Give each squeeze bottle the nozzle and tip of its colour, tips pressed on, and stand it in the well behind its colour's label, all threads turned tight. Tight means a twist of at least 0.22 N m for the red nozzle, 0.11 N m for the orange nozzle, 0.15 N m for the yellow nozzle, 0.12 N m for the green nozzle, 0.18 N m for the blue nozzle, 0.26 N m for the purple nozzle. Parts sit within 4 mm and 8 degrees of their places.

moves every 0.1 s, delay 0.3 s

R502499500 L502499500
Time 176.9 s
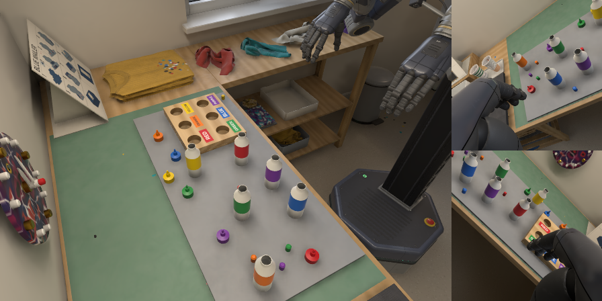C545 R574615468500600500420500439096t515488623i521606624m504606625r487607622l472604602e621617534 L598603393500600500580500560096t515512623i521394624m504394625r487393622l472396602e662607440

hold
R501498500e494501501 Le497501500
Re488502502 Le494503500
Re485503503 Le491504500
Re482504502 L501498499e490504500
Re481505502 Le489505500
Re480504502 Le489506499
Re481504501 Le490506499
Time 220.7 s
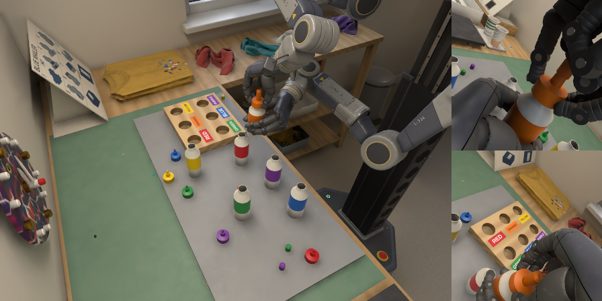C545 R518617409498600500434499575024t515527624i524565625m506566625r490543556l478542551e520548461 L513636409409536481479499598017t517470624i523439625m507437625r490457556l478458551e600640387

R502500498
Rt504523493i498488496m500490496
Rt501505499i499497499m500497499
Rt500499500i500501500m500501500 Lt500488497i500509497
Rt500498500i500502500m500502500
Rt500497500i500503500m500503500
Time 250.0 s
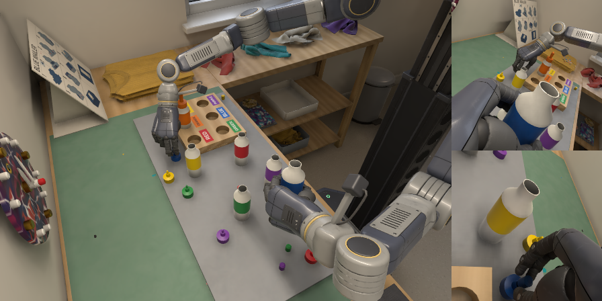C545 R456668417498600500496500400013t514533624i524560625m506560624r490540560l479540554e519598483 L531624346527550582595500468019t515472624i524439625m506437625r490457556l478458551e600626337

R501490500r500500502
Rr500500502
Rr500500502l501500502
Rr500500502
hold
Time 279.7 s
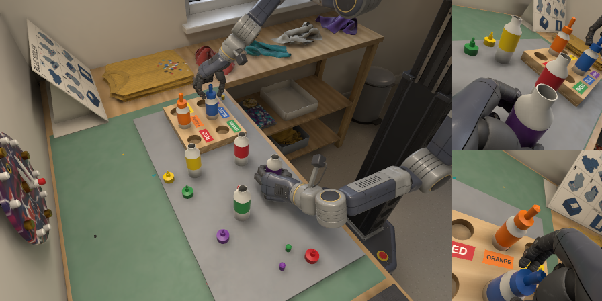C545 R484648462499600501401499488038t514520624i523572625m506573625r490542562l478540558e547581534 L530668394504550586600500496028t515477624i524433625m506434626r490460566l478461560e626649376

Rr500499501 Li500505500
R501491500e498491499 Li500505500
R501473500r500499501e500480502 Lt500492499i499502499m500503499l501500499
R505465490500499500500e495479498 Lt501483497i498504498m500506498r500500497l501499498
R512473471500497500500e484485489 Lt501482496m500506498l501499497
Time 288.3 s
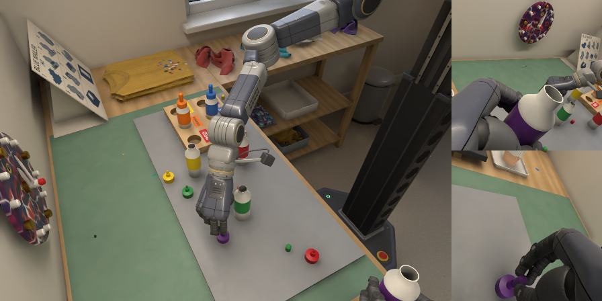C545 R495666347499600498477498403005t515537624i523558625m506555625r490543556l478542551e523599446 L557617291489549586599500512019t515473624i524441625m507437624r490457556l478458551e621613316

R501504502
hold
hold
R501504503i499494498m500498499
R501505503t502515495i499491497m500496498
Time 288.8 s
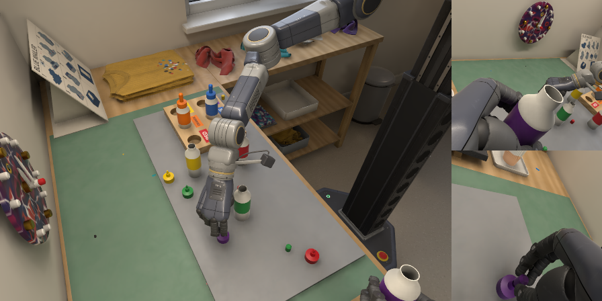C545 R495666346499600498477498403005t515537624i523558625m506555624r490543556l478542551e523599446 L557617292489549586599500512019t515473624i524441625m507437624r490457556l478458551e621613316

R500507503t503519493i498488496m500494497
R501508502t503519492m500493497
R501508502i497487495
R501509503
R501510503
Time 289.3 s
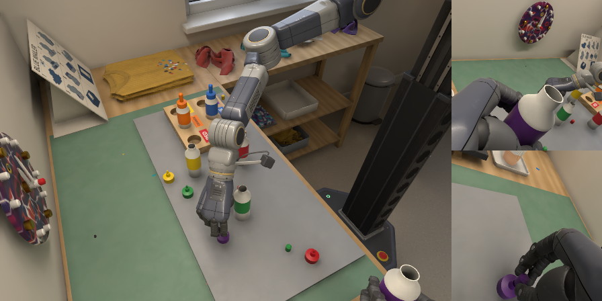C545 R495667346499600497477497403003t514538623i524558625m506554624r490543556l478542551e523600446 L557617292489549586599500512019t515473624i524441625m507437624r490457556l478458551e621613316

R501510503
R501510503 Lt502489498
R501509503t504519493m500496499
R501506503
R501502503
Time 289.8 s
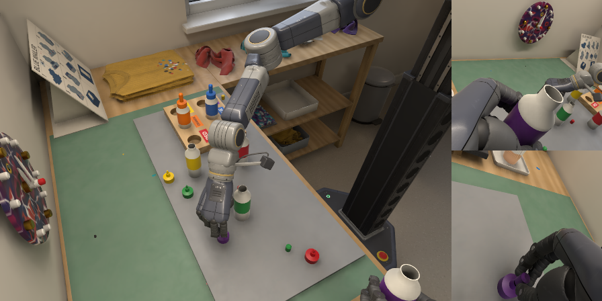C545 R495668346499600497477497403002t514538623i524558625m506552623r490543556l478542551e524601446 L557617292489549586599500512019t515473624i524441625m507437624r490457556l478458551e621613316

hold
hold
hold
hold
Rt504514495i498489496m500498499
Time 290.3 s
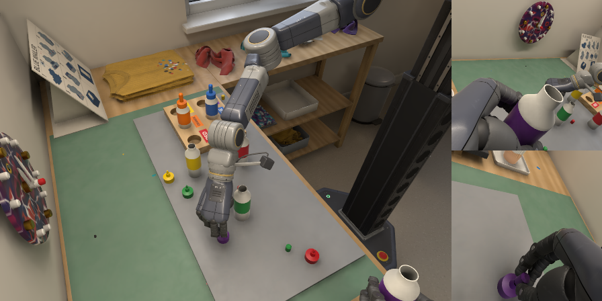C545 R495668346499600498477497403002t514538623i524558625m506552624r490543556l478542551e523600446 L557617291489549586599500512019t516473624i524441625m507437624r490457556l478458551e621613316

Rt501505499i499496499m500499500
Rt500499500i500501500m500501500
Rt500498500i500502500m500502500
Rt500497500i500503500m500503500
R502501502m500503500
hold
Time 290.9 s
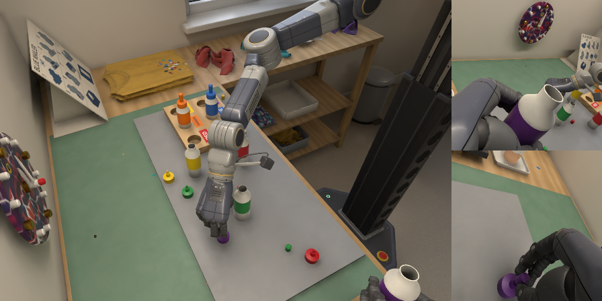C545 R494668347499600498477498403004t514537624i524560625m506553624r490543556l478542551e523600446 L557617291489549586599500512019t516473624i524441625m507437624r490457556l478458551e621613316

Ri500499500m500502500
R501497501t501499500m500505501r500499502l500500503
R501492501r500498506l500499503
R501487500501500500500t501498501r500498504l501498506
R501485500r500499506l500499503e497489496
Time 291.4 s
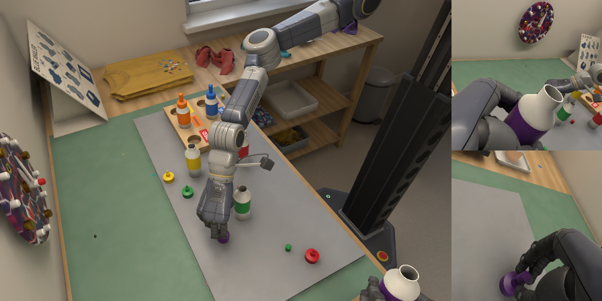C545 R495669347499600498477498403009t514535624i524561625m506556624r490543556l478542551e523601446 L557617291489549586599500512019t516473624i524441625m507437624r490457556l478458551e621613316

R501485500m501501500r500499505l500500503
R500490501l500500502
Rm500501500r500500502
Rr500500501
Rl500500501
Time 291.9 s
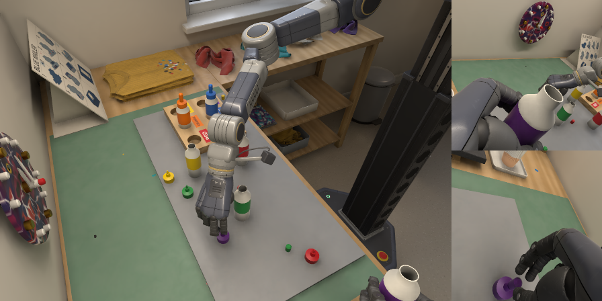C545 R495662346499600499477499403013t515532624i524561625m506561625r490540564l478540557e522597446 L557617291489549586599500512019t516473624i524441625m507437624r490457556l478458551e621614316

Rt500505500i499496500m500496500l501499501 Li498506498m499505498
Rt500506500
R501500502t500506500i500495500m500496500
Rt500505500i500495500m500495500
Rt500505500i500495500
Rt500504500i500495500m500495500
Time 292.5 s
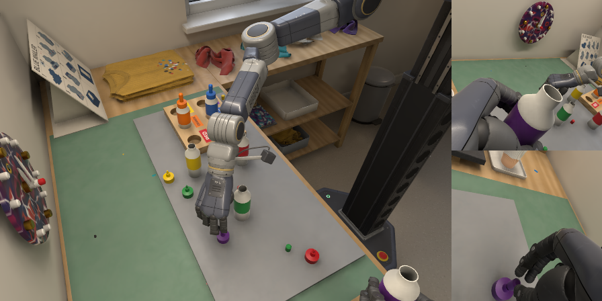C545 R495662346499600499477499403006t515537625i523557625m506558625r490540566l479539559e522596446 L557617291489549586599500512019t516473624i523441625m506437624r490457556l478458551e621614316

Rt500503499i500499500m500499500
Rt501507498i499497499m500498499r500500499l500500499
R501500501t501511496i498495498m500496498r500500497l500500497
R501504501t501508497i499496498m500496498l501500497
R501508502t501503499i500498499m500499499r500500497
R501510502t501503499r500500497l500501498
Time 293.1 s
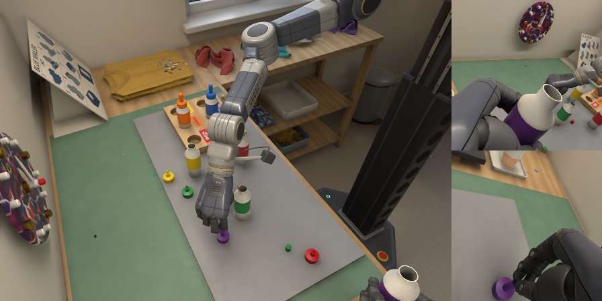C545 R495662346499600499477499403000t515543624i524552626m506553625r490540566l479539559e522596446 L557617291489549586599500512019t516473624i523441625m506437624r490457556l478458551e621614316

R501515502t501506498i499497499m500497499r500501498
R501519502r500501498
R502522502
R502522502l500500499
R502526502502499499500r499501499
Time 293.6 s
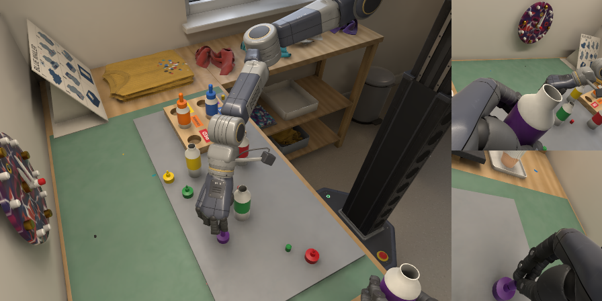C545 R495664346499600498477498403000t514545624i524552625m506553625r490540561l479540555e523598445 L557617292489550586599500512019t516473624i523441625m506437624r490457556l478458551e621613316

R502527502
R502525502
R502512502
R502500503
R502497502e497495503 Lt500489497i500506498
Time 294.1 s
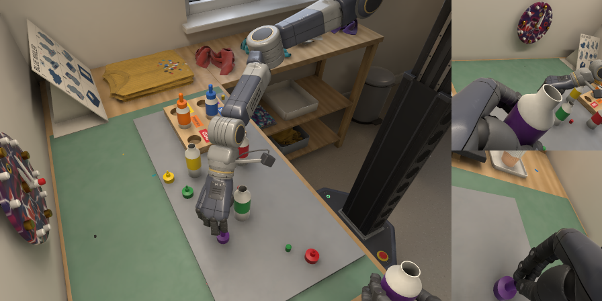C545 R495665346499600498477498403000t515544624i523552625m507553625r490541560l478540554e524599443 L558616293489550586599500512019t516473624i523441625m506437624r490457556l478458551e621613316

hold
hold
Rt501508498i499496499
Rt501509497m499496498r500501499l500501499
Rt501510497i499495498r500501498l500501498
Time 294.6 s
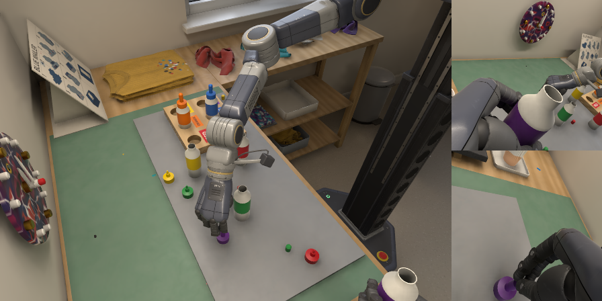C545 R495664346500600500478500402000t515544624i524552625m507552625r490542560l478540554e522597445 L556617291489549586599500512019t515473623i524441624m506437624r490457556l478458551e621613316

Rt501506497i499497498m499498498r500500499l500500499
Rt501493500i501508500m500508500r500500502l501499502
Rt500479501i501519501m500519501r500498506l500499503
Rt500474501i501520501m501521501r500499504l501499506
Ri499516500
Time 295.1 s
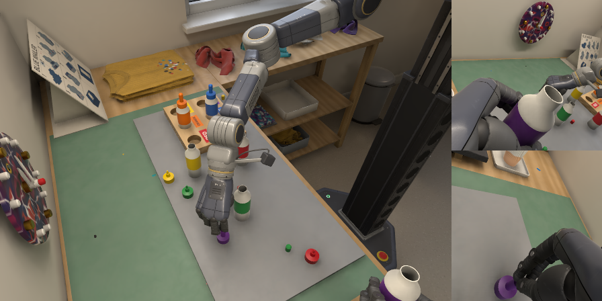C545 R495664346500600500478500402000t515545624i524552625m506553625r490542558l478541552e522597445 L557617291489549586599500512019t514473623i524442624m506437624r490457556l478458551e621613316

Rm500506500r500500502l501499503
hold
Rr500500502l500500501 Lt502490498
Rr500500502
hold
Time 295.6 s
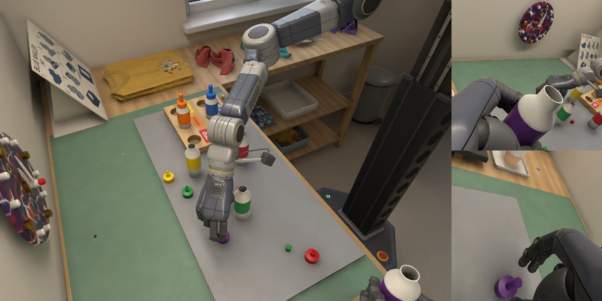C545 R495664346500600500478500402040t515519624i524575626m507575625r490541563l479539559e522597445 L557617291489549586599500512019t514473623i524442624m506437624r490457556l478458551e621613316

R501503502
R501511502
R501518501
R501521501
R501518501
R502514502
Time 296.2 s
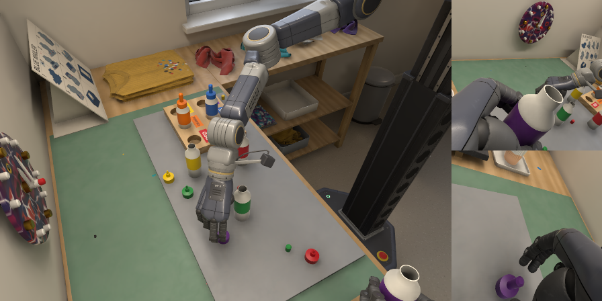C545 R495666346500600500478500402042t515518624i523576626m506575626r490541566l479539560e523599445 L557617291489549586599500512019t515473623i524442624m506437624r490457556l478458551e621613316

R501508502
hold
hold
hold
hold
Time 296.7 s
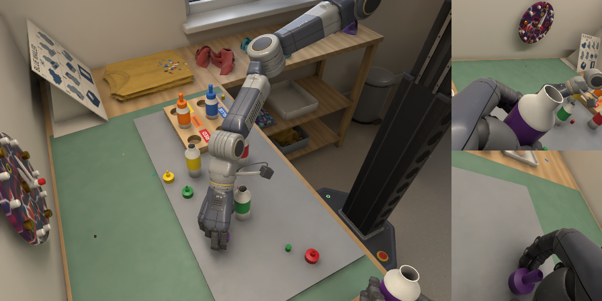C545 R495676346500600500478500402042t515518624i523576626m506575626r490541566l479539560e526604442 L557617291489549586599500512019t515473623i524442624m506437624r490457556l478458551e621613316

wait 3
Rt500505500i500495500m500495500
hold
Rt500505500i500494500m500494500
Rt500504500i500494500m500494500
Rt500504500i500494500m500494500
Rt500504500i500494500m500494500
Rt501506499i500497499m500497499
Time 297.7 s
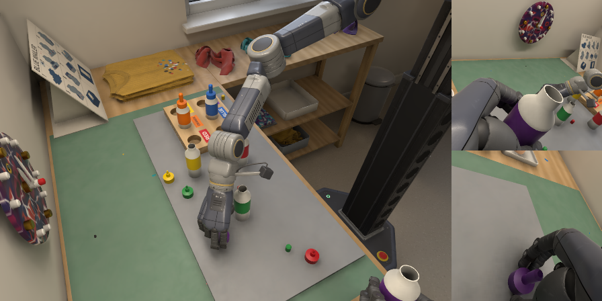C545 R495676346500600500478500402033t515523624i523570626m506570626r490541566l479539560e526604442 L557617291489549586599500512019t515473623i524442624m506437624r490457556l478458551e621614316

Rt502519494i499492497m500492496r500500497l500500498
Rt503532489i498486495m499487493l501500497
Rt503533487i498484494m499485492r500500497
R502489502t503533487i498482494m499484493r500500497l501501497 L498500509
R502471502r500500497e491484506 L494502521500502500500
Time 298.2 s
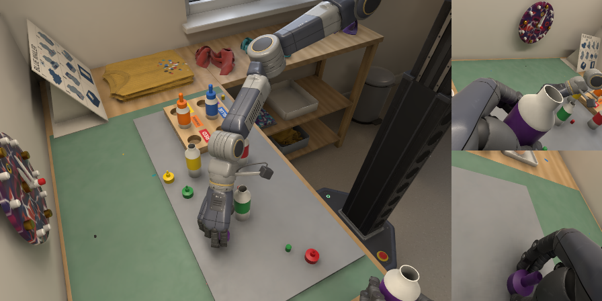C545 R495676346500600500478500402026t515525624i524566625m506565626r490541565l478539559e526604442 L557617291489549586599500512019t515473623i524442624m506437624r490457556l478458551e621614316

R502455506500498500500r500500497l500500498e486476512 L491504533501504500500
R504445511500495500500r500500497l500500498e485474517 L488505542501505500500e501521515
R506442517500491500500e486476522 L486505546501505500500e502520516
R508442523500487500500i496483494r500501497l500501498e488478525 L486506546502505500500t502488498m500506498
R511447529500484499500e490482527 L486506546502506500500t502489498m500505498
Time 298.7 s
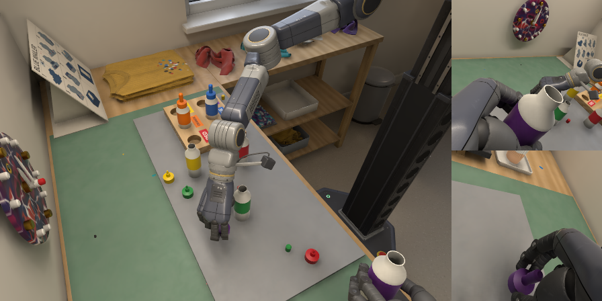C545 R495664347500600500479500402023t515527624i525565625m505565625r490540560l479540555e522597446 L554618299492549587600500510019t515473623i524442624m506437624r490457556l478458551e620619320

R513452535500481499500e492486529 L486506546502506500500
R514456539500477499500r500501499l500501498e495489530 L486506546501505500500
R515461543500475499500 L486506546501505500500
R516466546500474500500 L486506546502505500500
R517470547500473500500r499501499 L487507545502505500500
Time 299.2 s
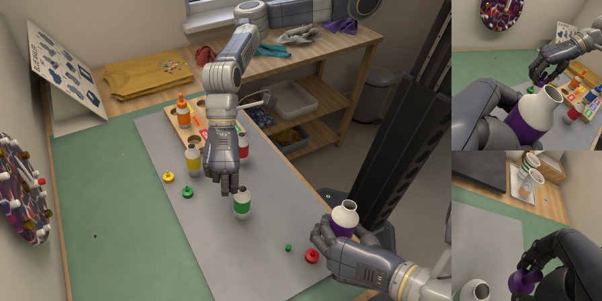C545 R500635360499600500504500400023t515527624i523566625m505565625r490541557l478541552e515586462 L546622324501546589600499499019t515473624i524441624m506437624r490457556l478458551e619630330

R518472548500472499500 L487507545501505500500
R518473548500471499500e501494520 L486507545501505500500
R518475548501471499500e501491517 L486506545502505500500
R518475548501471499500e502491517 L487506545502505499500
R515482542500476499500 L487506545501505499500
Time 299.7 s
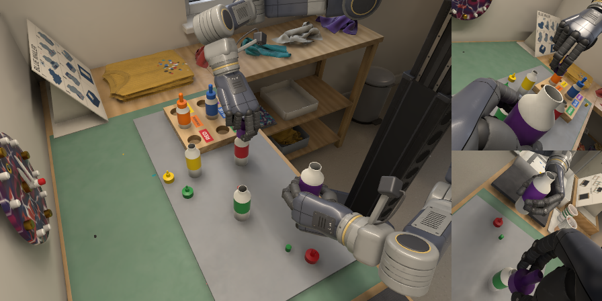C545 R509617385499600499551500414023t515527624i523566625m505565625r490543556l478542551e515583478 L539626349510544589599499489019t515473624i524441624m506437624r490457556l478458551e617636341

R511495529500483499500 L486506545501505500500
R507503516500489499500 L486507545502505500500
R503502506 L487507544502505500500
L487507544501505500500
L487506545501505500500
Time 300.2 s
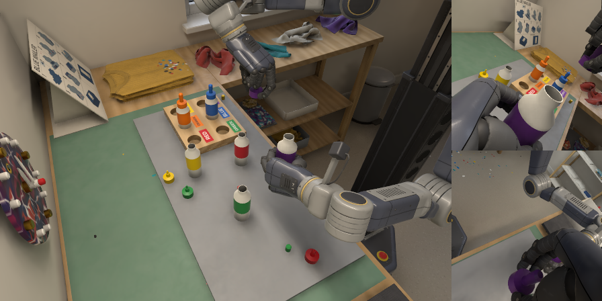C545 R517607408500600499584500446023t515527624i523566625m505565625r490543556l478542551e516580487 L531629374520542589598499478019t515473624i524441624m506437624r490457556l478458551e613639348

L487506545501505499500m500506498
L487506544502505499500t502486497i498507498m500507497
L489505539502504500500t502484496i498508498m500508497
L491504531501503500500t502483496
L495503519500502500500t502487497m499507497
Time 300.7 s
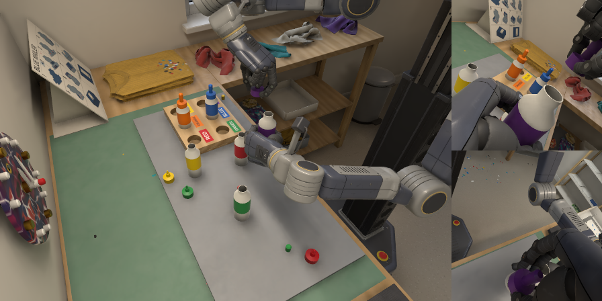C545 R517608409500600499586499450023t515527624i523566625m505565625r490543556l478542551e516581488 L523633399530539587595498468019t515473624i524441624m506437624r490457556l478458551e606639354

L499501507t502490498i499506498m499505498
L501499501i499507498
hold
Li499506498
Lt501490498
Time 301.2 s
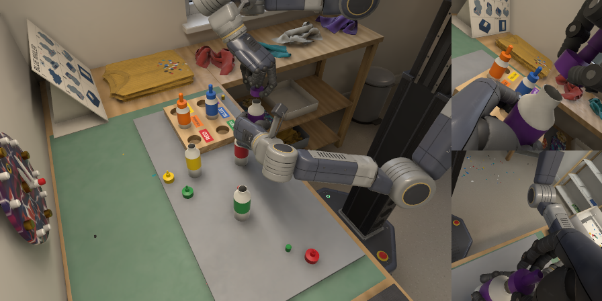C545 R517608410500600499586499450023t515527624i523566625m505565625r490543556l478542551e516581488 L519636414535537586593498463018t516473624i524441625m506438624r490457556l478458551e600637357

hold
R502500499 L502499498
R502501499t502532488i498482494m501484494
L502500498
hold
R502499500
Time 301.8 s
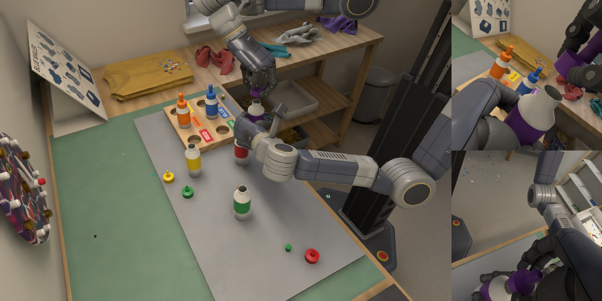C545 R517608409500600499586499449023t515527624i523566625m505565625r490543556l478542551e516581488 L519636413535537586593498463019t516473624i524441625m506438624r490457556l478458551e600637357

hold
R502503499t506532487 L501499501501500501500
R502507498499500500500 L501499501501500502500
R502510498499496500500 L501499501501502501500
R502510500499491500500 L501499500501506500500
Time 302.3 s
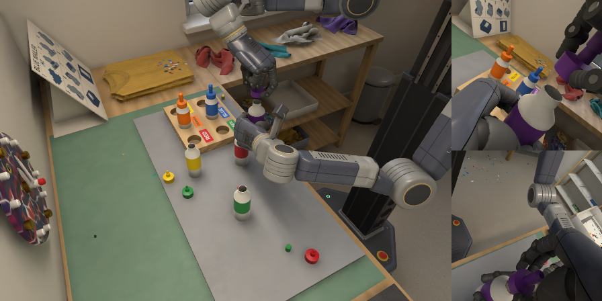C545 R517608409500600499586499450023t512527624i525565625m507566626r490543556l478542551e516581488 L519636413535537586593498463019t516473624i524441625m506438624r490457556l478458551e600637357

R501509500500484500500e497499485 L501499500500510500500
R501506499500478501500e496490482 L501500500500514501500
R502504499500474501500t506532488i496482494e495479479 L502500499500517501500t500490498
R502503499500471500500e495470477 L502499499500518500500t500489497
R501502499500472500500e497470474 L502498500500517500500t501487497i498507498m500506497
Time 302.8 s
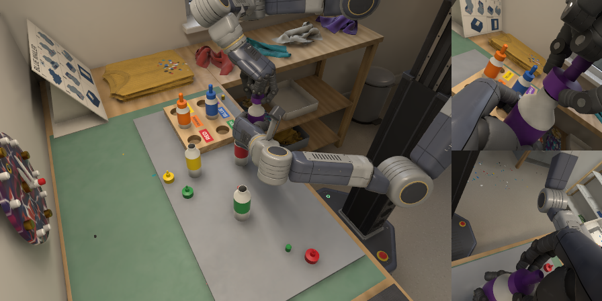C545 R517613409501600498593498462023t513527624i525565625m507566626r490543556l478542551e516584485 L519636413542537583589500455019t516473624i524441625m506438624r490457556l478458551e597634357

R501502500500474500500e500474478 L502498500500516500500t501485496i498508497m500507496
R502503500500480500500e501481482 L502499500499512500500t502484496m500508496
R502503500500489500500e501487488 L502499500499507500500t501490498i499506498m500505498
R502502500500505500500 L501499500500497501500t501489498
R502502501500522501500e500500518 L501499500500486501500t501487497i499506498m499506498
